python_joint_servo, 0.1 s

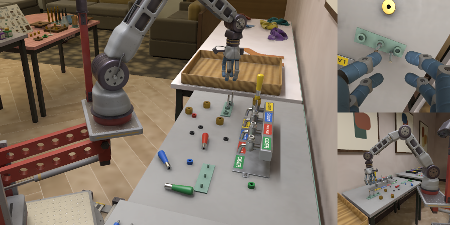R joints -7 30 97 0 53 -70, 877 65 154, -1 -1 -100, 23 97 -1, 34, tips 18 -25 147, 18 25 147, -18 25 146, -18 -25 147. Torso joints 316. Base. Camera 130 -1254 700, 29 85 -45, 95 -31 2
arm.servo_j([-0.116, 0.527, 1.690, -0.006, 0.931, -1.221])
arm.gripper.move(0.034)
arm.move_thumb(0.018, -0.025, 0.147)
arm.move_index(0.018, 0.025, 0.147)
arm.move_middle(-0.018, 0.025, 0.146)
arm.move_ring(-0.018, -0.025, 0.147)
torso.move(0.316)
base.move(0.000, 0.000, 0.000)

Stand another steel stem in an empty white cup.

arm.servo_j([-0.088, 0.621, 1.626, -0.007, 0.888, -1.263])
arm.move_thumb(0.018, -0.026, 0.147)
arm.move_index(0.018, 0.025, 0.146)
